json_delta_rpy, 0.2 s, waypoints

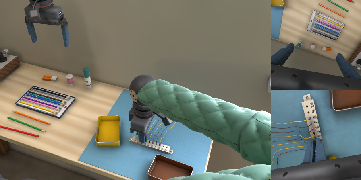R 478 -398 28, 0 1 -100, -99 14 0, 4. L 640 -35 257, 0 0 -100, 0 100 0, 110. Camera -117 -510 754, 74 17 -65, 22 -97 0

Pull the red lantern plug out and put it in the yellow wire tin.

{"right": {"position": {"x": 0.8, "y": 0.2, "z": 1.0}, "rotation": {"roll": -0.1, "pitch": -0.1, "yaw": 0.0}, "grip": 0.05}, "left": {"position": {"x": 0.2, "y": -0.3, "z": -0.2}}}
